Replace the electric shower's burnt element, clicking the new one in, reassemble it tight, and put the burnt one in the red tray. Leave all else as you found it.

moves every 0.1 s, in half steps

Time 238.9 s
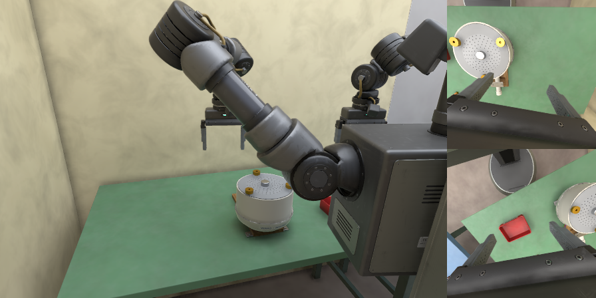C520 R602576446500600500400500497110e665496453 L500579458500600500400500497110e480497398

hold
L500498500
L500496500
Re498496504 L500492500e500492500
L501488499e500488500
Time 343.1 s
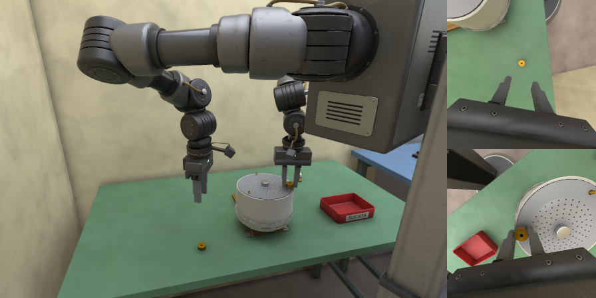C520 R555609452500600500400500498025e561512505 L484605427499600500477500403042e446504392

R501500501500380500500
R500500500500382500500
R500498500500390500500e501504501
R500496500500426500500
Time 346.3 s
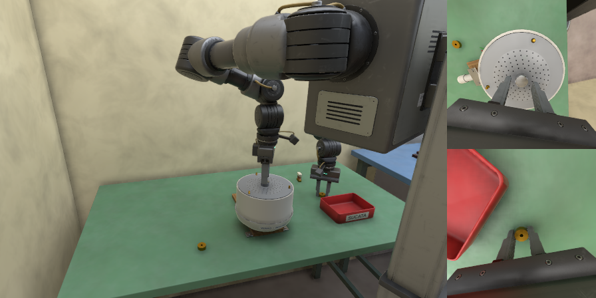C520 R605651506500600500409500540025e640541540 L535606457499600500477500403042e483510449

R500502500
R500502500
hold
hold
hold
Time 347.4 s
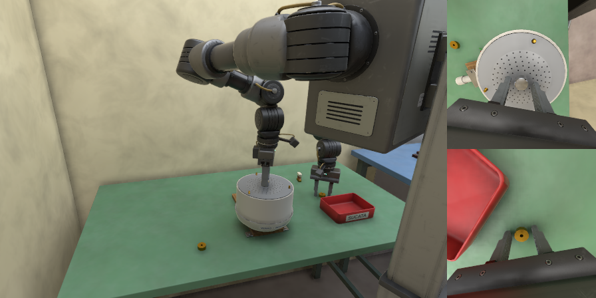C520 R605651506500600500408500540041e640541540 L536609457499600500477500403042e483512449

hold
L500504500500500500460
L499502499500500500460
L499502499500500500460
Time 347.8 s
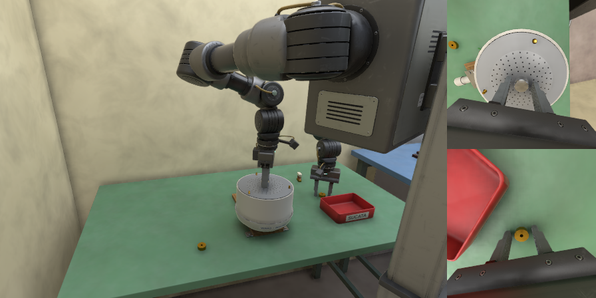C520 R605651506500600500408500540041e640541540 L536610457499600500477500403034e483513449

L500502500500500500466
hold
hold
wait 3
R500478500 L500486500
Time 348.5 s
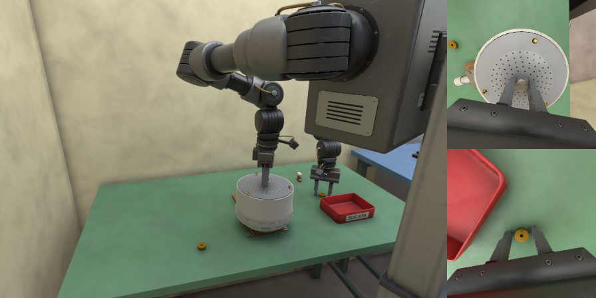C520 R605651505500600500408500540041e640541540 L535610457499600500477500403026e483513449

R496454499 L497470500
R481432487501496501500 L489454500500494500500
R464424474500490500500e448460513 L473452499500488500500
R444422460500488500500e412460509 L442464502500482500500
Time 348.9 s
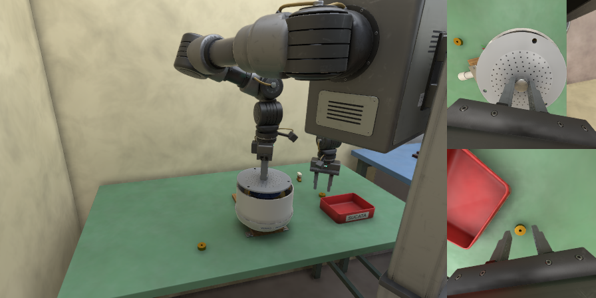C520 R602639503499600500407499537041e636535543 L534603458499600500480500402026e480507447

R430424451501486499500e390464501 L409484501500480500500
R422426446501486499500e378466490 L388498503501478499500
R420426447500486497500e380462483 L384502501501478499500
R422428446499488499500e378452476 L384504504500476500500
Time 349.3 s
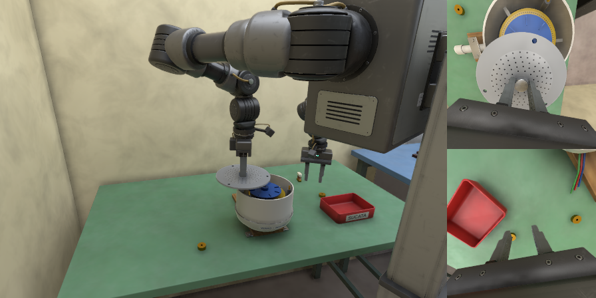C520 R587625494500600500404500528041e614528541 L514601458500600500495500400026e466503434

R424428446500488500500 L387504504500478500500
R424428446500486500500 L390508504500478500500
R423432444500486500500e391432455 L394518503501478501500
R417444442500486500500e392428445 L408546502500478503500
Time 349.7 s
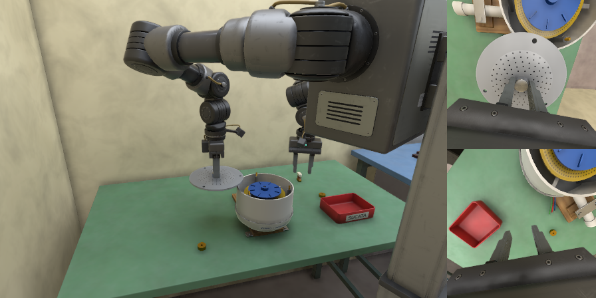C520 R572611483500600500402500520041e591517534 L492603459500600500510500401026e456503420

R412456439500486500500e399442435 L426572504499478501500
R409476436500486500500e412474430 L446594501500478500500
R404490435500488500500e420492427 L459604502501478501500
R403502433500488500500e427502426 L465610502501478501500
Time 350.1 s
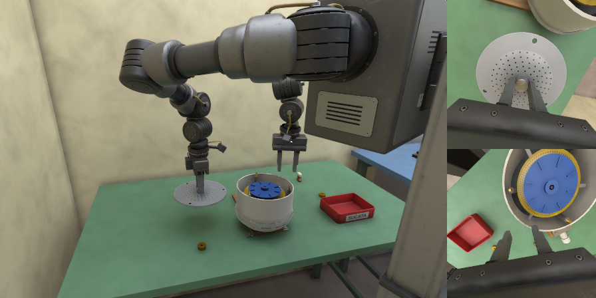C520 R554605470500600501401500511041e573509521 L479620459500600499525499403026e455515417

R407504435499486501500e437502427 L466606503501478501500
R423508444499486501500 L469604500500478500500
R440506458500486500500 L475596500501478501500
R463506475500486500500 L487576502501482501500
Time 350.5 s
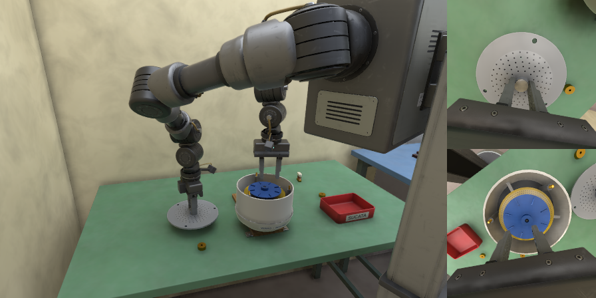C520 R538606459500600500400500501041e562510508 L472641459500600499539499408026e459529417

R480502486499488501500 L497552503501486501500
R494502494499492501500 L501530501
L503516500
L503508500
